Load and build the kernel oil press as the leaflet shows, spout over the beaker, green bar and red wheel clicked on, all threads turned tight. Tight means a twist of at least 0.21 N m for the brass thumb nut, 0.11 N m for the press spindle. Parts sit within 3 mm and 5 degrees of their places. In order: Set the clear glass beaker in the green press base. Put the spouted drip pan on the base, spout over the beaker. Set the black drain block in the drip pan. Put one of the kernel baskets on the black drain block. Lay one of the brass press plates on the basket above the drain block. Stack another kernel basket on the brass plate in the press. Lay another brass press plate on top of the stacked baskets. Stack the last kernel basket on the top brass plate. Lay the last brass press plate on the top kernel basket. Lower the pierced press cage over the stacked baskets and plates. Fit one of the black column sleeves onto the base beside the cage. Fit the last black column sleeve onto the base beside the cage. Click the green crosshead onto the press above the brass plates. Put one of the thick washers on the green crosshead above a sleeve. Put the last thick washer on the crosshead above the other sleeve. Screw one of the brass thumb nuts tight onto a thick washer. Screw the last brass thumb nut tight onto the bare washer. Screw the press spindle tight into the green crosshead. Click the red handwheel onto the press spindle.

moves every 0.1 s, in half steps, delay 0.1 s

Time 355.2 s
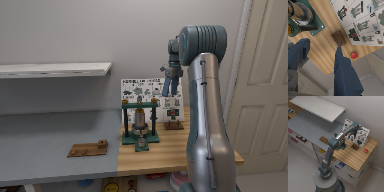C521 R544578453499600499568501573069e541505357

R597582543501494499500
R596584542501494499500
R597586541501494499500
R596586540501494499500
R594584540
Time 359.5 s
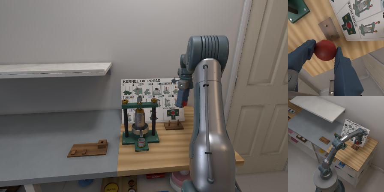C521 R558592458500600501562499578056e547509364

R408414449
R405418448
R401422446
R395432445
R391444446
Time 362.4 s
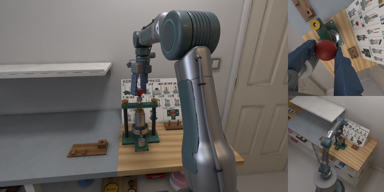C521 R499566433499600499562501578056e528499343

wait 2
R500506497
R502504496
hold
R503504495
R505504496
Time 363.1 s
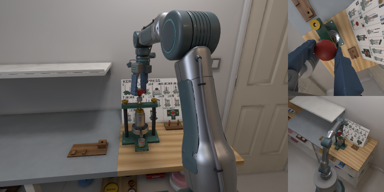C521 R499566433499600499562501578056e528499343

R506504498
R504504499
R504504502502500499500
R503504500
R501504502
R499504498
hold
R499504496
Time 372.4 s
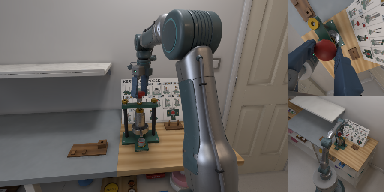C521 R499569433498600499562502578056e529499343

hold
R504528499
R504518499
R503510497
R503502497
R503498497
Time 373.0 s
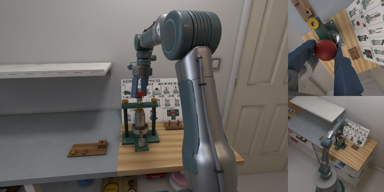C521 R499569433498600499562502578056e529499343

R503494497
hold
hold
R503496497
R504498499500500497510
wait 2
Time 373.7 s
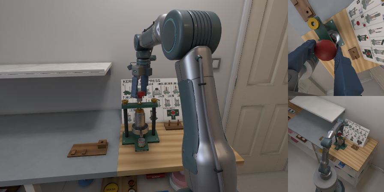C521 R499569433499600499563502578057e529499342

R500500497
hold
R502498499
R503494500
R503480500
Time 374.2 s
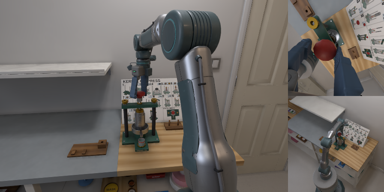C521 R500570433500600499562501578066e528499343

R502466499
R502458496
R503458495
R507462484
R512466467
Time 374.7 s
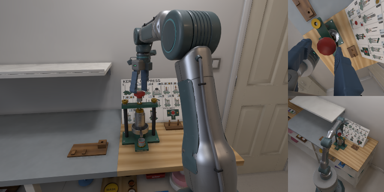C521 R500562433500600499562501578066e529499342

R519460441
R524456422
R528456411
R528464412
R523474429
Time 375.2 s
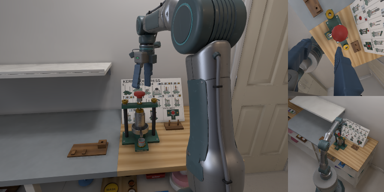C521 R505552418500600500562500578066e533494327

R515482451
R509490476
hold
hold
R500498497
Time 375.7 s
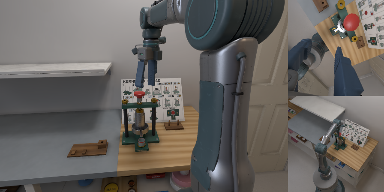C521 R508548407500600500562501578066e537492317

hold
hold
hold
R500498497
hold
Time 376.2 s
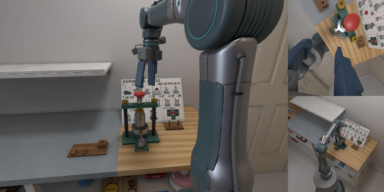C521 R508548407500600499562501578066e537492317

hold
hold
hold
hold
hold
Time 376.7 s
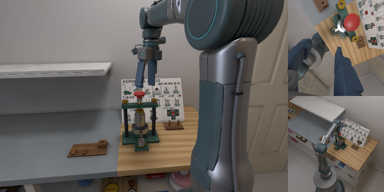C521 R508548407500600499562501578066e537492317

done
